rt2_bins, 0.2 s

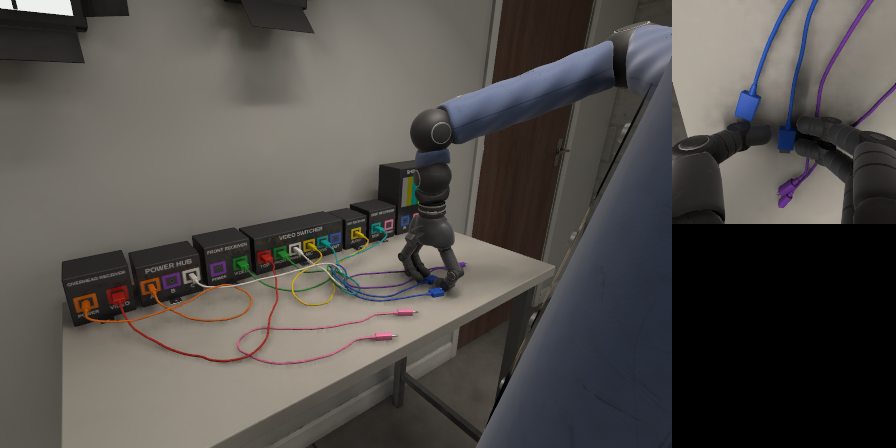R 582 -392 5, 0 -11 -99, 100 4 0, 27, tips 0 -25 159, 15 24 160, -15 24 160. Base. Camera 82 250 423, 77 -55 -33, -58 -81 0

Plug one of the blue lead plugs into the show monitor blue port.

0 129 128 125 128 127 122 218 128 130 127 128 126 128 128 126 128 128 128 128
